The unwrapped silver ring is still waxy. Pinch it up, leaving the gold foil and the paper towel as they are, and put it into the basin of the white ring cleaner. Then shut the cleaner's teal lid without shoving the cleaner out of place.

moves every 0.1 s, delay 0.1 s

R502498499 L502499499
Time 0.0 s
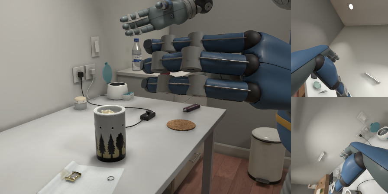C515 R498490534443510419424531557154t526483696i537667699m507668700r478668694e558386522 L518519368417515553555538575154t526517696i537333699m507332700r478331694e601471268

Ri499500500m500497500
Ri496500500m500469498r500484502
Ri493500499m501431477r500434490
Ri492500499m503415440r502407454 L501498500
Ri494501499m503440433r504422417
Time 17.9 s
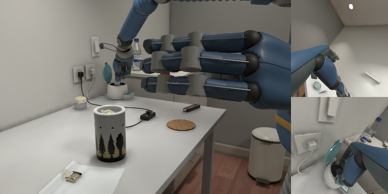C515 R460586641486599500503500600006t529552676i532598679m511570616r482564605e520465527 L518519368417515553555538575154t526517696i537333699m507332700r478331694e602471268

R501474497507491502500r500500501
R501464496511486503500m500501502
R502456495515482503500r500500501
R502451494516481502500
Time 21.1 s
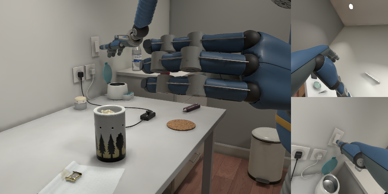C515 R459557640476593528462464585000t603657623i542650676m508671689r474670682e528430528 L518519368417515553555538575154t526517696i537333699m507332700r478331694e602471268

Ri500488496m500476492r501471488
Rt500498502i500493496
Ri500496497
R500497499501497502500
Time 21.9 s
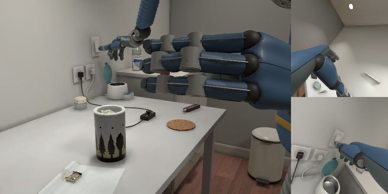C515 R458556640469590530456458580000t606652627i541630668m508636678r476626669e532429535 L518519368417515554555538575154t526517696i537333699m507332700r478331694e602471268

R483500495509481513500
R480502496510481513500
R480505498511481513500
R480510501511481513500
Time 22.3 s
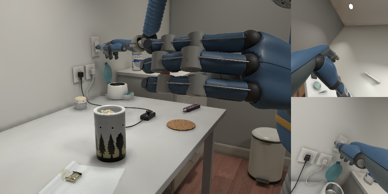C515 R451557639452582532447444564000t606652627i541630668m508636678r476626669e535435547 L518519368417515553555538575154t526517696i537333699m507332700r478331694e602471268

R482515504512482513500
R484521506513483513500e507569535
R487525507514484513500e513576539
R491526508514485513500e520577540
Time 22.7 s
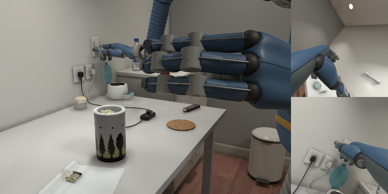C515 R443562640437571532444430545000t606652627i541630668m508636678r476626669e537454557 L518518368417515553555538575154t526517696i537333699m507332700r478331694e602471268

R496523509513487512500
R500520510512489510500e523568529
R501517508510492508500e518561519
R503515506507494506500
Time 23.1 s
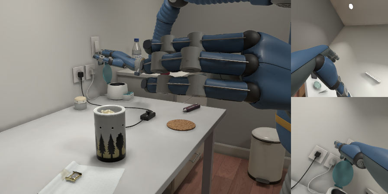C515 R440570642425558532448419526000t606652627i541630668m508636678r476626669e543474566 L518518368417515553555538575154t526517696i537333699m507332700r478331694e602471268

R512509501504496503500
R522504494501498499500
R533500489499499497500
R539500485498500495500
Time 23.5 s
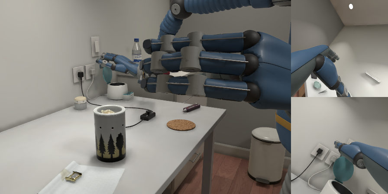C515 R443573642422554531450416520000t606652627i541630668m508636678r476626669e545477568 L518519368417515553555538575154t526517696i537333699m507332700r478331694e602471268

R543505484497500494500
R542511484497500494500
R539517485497499494500r501500500
R536521486497499494500
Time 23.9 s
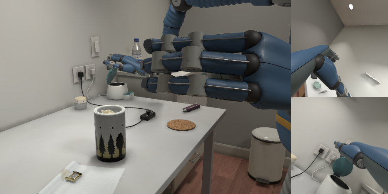C515 R456576637425559530445419522000t606652627i541630668m508636678r476626669e546470569 L518519368417515553555538575154t526517696i537333699m507332700r478331694e602471268

R532524488498499494500
R527526490498500495500
R520525493498500495500
R514522495498500496500
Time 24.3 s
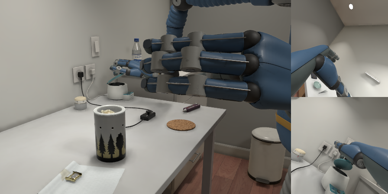C515 R465584634429564529441423523000t606652627i541630668m508636678r477626669e546472570 L518519368417515553555538575154t526517696i537333699m507332700r478331694e602471268

R510517496
R507512497
R505508498499500498500
R503505498
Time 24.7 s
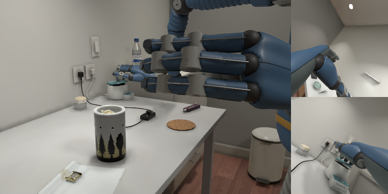C515 R468590633430566528439425524000t606652627i541630668m508636678r477626669e547475570 L518519368417515553555538575154t526517696i537333699m507332700r478331694e602471268

R502503498
R502502499
R501501499
hold
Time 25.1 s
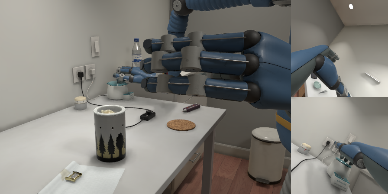C515 R469592632431567528438426525000t606652627i541630668m508637678r477626669e547476570 L518519368417515553555538575154t526517696i537333699m507332700r478331694e602471268

R501500500m500498500r499500500
hold
Rm501497500
hold
R502498499m501497500
R503487498
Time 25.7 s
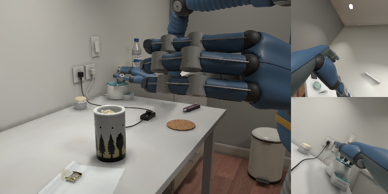C515 R469592633431566528438425525000t606652627i541630668m509637677r476626669e547476570 L518519368417515553555538575154t526517696i537333699m507332700r478331694e602471268

R505474495
R511459489e489464489 Le498501502
R518449483m499501500e486455484
R525450478
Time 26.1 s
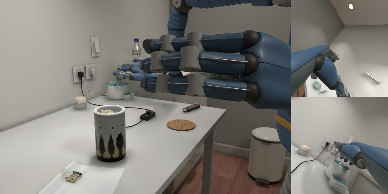C515 R470585631431567527438426525000t606652627i541630668m509634677r476626669e544466568 L518519368417515553555538575154t526517696i537333699m507332700r478331694e602471268

R526458478
R521473484
hold
hold
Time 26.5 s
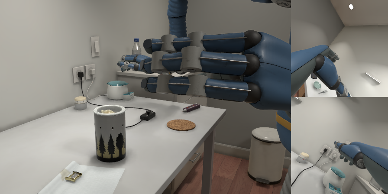C515 R478573625432567528438426525000t606652627i541630668m508635677r476626669e542456564 L518519368417515553555538575154t526517696i537333699m507332700r478331694e602471268

R502497499
hold
hold
hold
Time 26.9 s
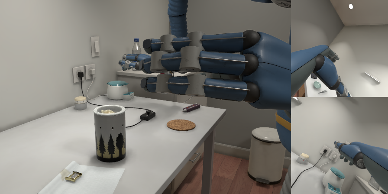C515 R478573624431567528438426525000t606652627i541630668m508635677r476626669e542456564 L518519368417515553555538575154t526517696i537333699m507332700r478331694e602471268

hold
hold
R500498498
hold
hold
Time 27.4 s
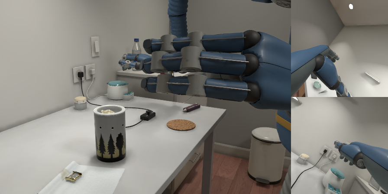C515 R478573624431567528438426525000t606652627i541630668m508635677r476626669e542456564 L518519368417515553555538575154t526517696i537333699m507332700r478331694e602471268

hold
hold
hold
hold
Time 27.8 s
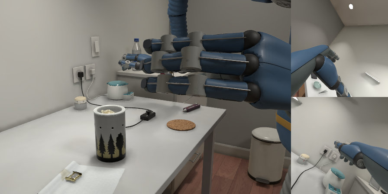C515 R478573624431567528438426525000t606652627i541630668m508635677r476626669e542456564 L518519368417515553555538575154t526517696i537333699m507332700r478331694e602471268

hold
hold
hold
hold
